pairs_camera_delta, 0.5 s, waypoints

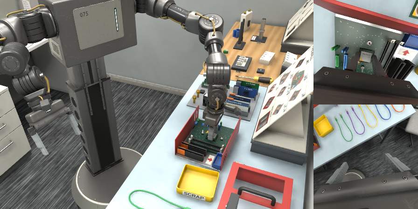R -301 115 930, 38 89 26, -66 45 -60, 110. L 234 123 1231, 3 81 58, -46 53 -71, 37. Base. Camera 857, -3 -81 -58

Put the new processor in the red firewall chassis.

R: position x=+0 y=+0 z=+0 | L: position x=+1 y=+3 z=+2 rotation rx=+0.3 ry=-0.1 rz=+0.2 grip=-1 | base forward=+0 left=+0 turn_left=+0.0
